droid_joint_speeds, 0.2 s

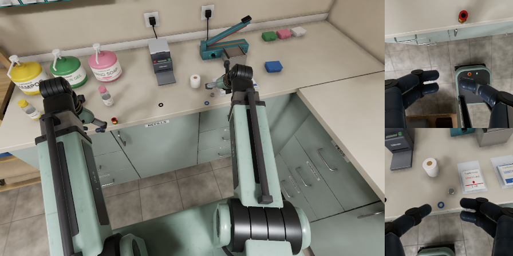R joints 17 94 22 13 -58 75, 622 -299 133, 62 1 -79, -7 -99 -7, 45, tips 0 -37 136, 12 25 131, -12 25 131. L joints 9 100 35 -1 -94 71, 517 250 130, 10 3 -99, -17 -98 -5, 30, tips 0 24 129, 12 -23 130, -12 -23 131. Torso joints 687. Camera 29 -18 746, 54 -14 -83, -26 -97 0

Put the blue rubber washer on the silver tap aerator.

[-0.15, -0.04, 0.097, -0.25, -0.32, 0.46, 0.74, 0.000, 0.022, -0.006, 0.000, -0.015, 0.002, 0.000, -0.015, 0.001, 0.01, 0.01, -0.008, 0.00, -0.01, -0.01, 0.76, 0.000, 0.000, 0.000, 0.000, 0.000, 0.000, 0.000, 0.000, 0.000, 0.000]
